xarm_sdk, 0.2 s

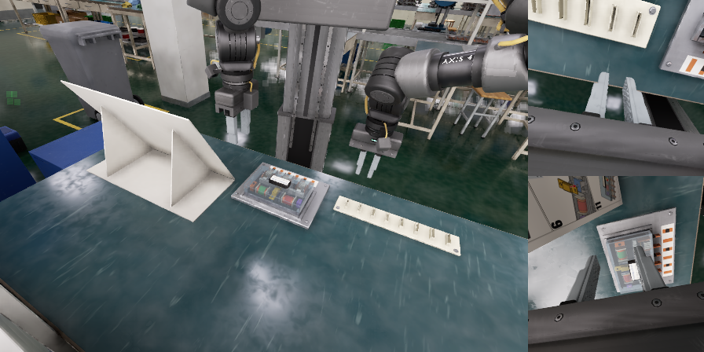R 314 -116 184, -1 1 -100, -98 20 1, 45. L 229 210 89, 0 1 -100, -20 -98 -1, 20. Base. Camera 837 92 502, -75 -20 -62, -29 96 3
right.set_servo_cartesian([313.6, -115.9, 184.3, 179.6, 0.5, -101.3])
right.set_gripper_position(348)
left.set_servo_cartesian([229.5, 209.6, 89.0, -179.7, 0.2, -11.5])
left.set_gripper_position(153)
base.move(0.0, 0.0, 0.0)

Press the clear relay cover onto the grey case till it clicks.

right.set_servo_cartesian([313.0, -140.9, 194.2, 179.5, 0.1, -101.3])
right.set_gripper_position(371)
left.set_servo_cartesian([229.3, 210.6, 88.9, -179.7, 0.2, -11.5])
